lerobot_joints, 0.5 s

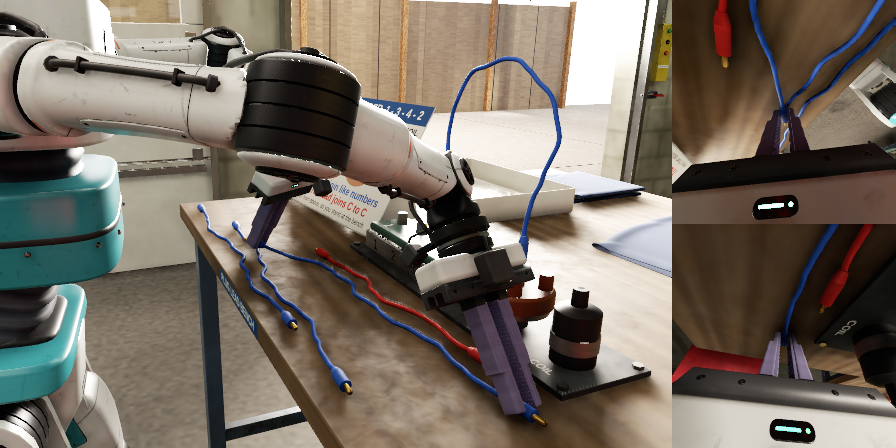R joints 87 41 -107 84 -120 90 -54, 547 -392 17, 13 -56 -82, 97 23 0, 13. L joints 96 27 -116 99 -80 95 15, 369 219 25, -30 40 -87, -80 -60 0, 14. Torso joints 376. Base. Camera 190 -866 380, 28 92 -28, 96 -30 0
{"right_j1.pos": 86.6, "right_j2.pos": 41.0, "right_j3.pos": -107.2, "right_j4.pos": 84.5, "right_j5.pos": -120.3, "right_j6.pos": 90.0, "right_j7.pos": -54.2, "right_grip.pos": 10, "left_j1.pos": 95.9, "left_j2.pos": 27.3, "left_j3.pos": -116.2, "left_j4.pos": 98.8, "left_j5.pos": -79.9, "left_j6.pos": 94.9, "left_j7.pos": 15.1, "left_grip.pos": 11, "t1.pos": 376.0, "forward.pos": 0.0, "left.pos": 0.0, "turn_left.pos": 0.0}

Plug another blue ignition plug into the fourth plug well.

{"right_j1.pos": 93.6, "right_j2.pos": 44.8, "right_j3.pos": -98.0, "right_j4.pos": 78.1, "right_j5.pos": -105.7, "right_j6.pos": 94.8, "right_j7.pos": -61.9, "right_grip.pos": 0, "left_j1.pos": 104.7, "left_j2.pos": 38.1, "left_j3.pos": -108.4, "left_j4.pos": 108.7, "left_j5.pos": -77.8, "left_j6.pos": 92.9, "left_j7.pos": 15.4, "left_grip.pos": 0, "t1.pos": 376.0, "forward.pos": 0.0, "left.pos": 0.0, "turn_left.pos": 0.0}
